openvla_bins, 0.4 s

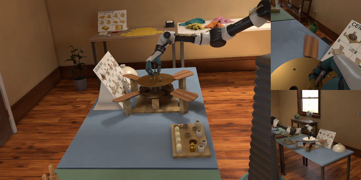R 121 -100 1729, 17 98 4, -93 18 -31, 18, tips 17 30 124, 25 61 125, 6 65 125, -10 43 56, -22 42 51. Base. Camera 1524, -9 -92 -38

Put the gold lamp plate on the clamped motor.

129 134 130 128 128 129 10 128 128 128 128 128 128 128 128 128 128 128 128 128 128 128 128 128 128
